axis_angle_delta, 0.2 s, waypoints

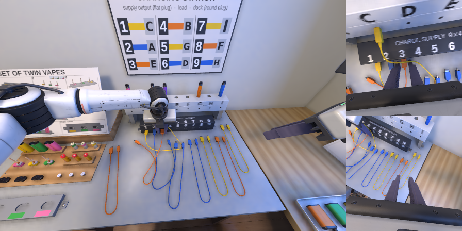R 360 -326 221, 44 16 -88, 34 -94 0, 26. L 545 28 36, 26 1 -97, 0 -100 -1, 25. Base. Head -4 42. Camera 154 -5 501, 74 -5 -67, -6 -100 0

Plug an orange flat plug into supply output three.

right position: 0.0 0.0 0.0
left position: -1.0 0.0 0.4; rotation: 0.26 0.90 0.35 0.2; gripper: 3.0
base: 0.0 0.0 0.0
